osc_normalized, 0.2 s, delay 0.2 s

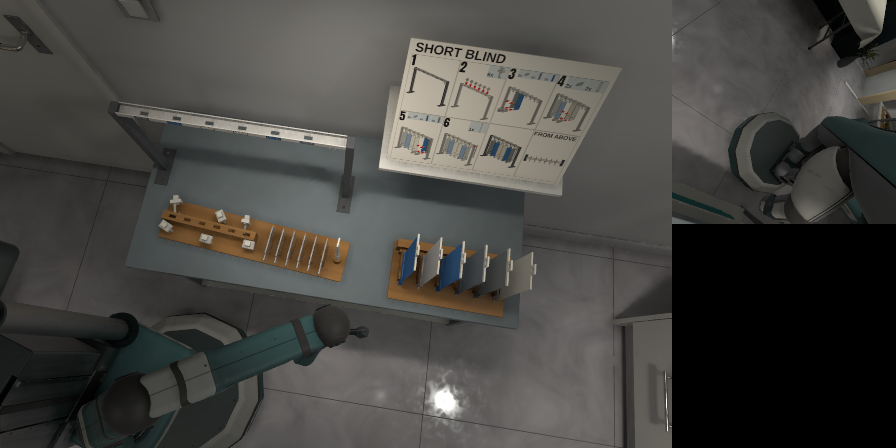R 381 361 208, -28 37 -89, -5 -93 -37, 15, tips 15 26 125, 15 68 126, 6 43 75. Base. Camera 450 344 1316, -10 25 -96, 91 42 1

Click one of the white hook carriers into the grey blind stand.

[0.000, 0.000, 0.000, 0.000, 0.000, 0.000, 0.68, 0.000, 0.000, 0.000, 0.000, 0.000, 0.000, 0.000, 0.000, 0.000, -0.134, 0.000, 0.000]
